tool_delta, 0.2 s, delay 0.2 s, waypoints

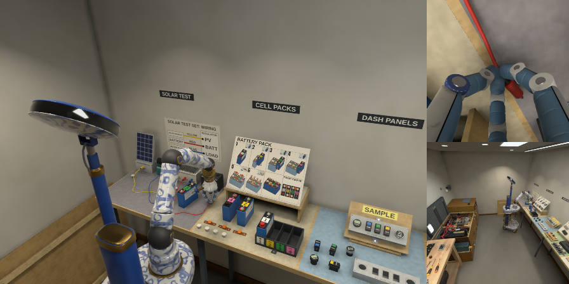R -75 1089 1438, 0 100 0, -10 0 100, 0, tips 0 -6 148, 9 5 148, -7 3 148. Base. Camera 1114, -2 44 90, 100 6 0

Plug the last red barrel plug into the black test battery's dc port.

R501501479500500501500t500511494i485491492m513493492 B500500500
